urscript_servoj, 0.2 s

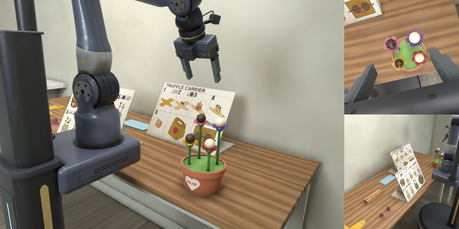R joints 77 0 104 29 71 93, 231 -280 382, 47 1 -88, 2 -100 0, 85. Torso joints 575. Base. Camera -422 -689 475, 75 60 -27, 63 -78 2
servoj([1.3393, 0.0085, 1.8216, 0.5083, 1.2438, 1.6291])
rq_move(59)
set_torso([0.575])
set_base([0.000, 0.000, 0.0000])

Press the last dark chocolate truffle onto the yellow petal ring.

servoj([1.3361, 0.0104, 1.8250, 0.5092, 1.2377, 1.6294])
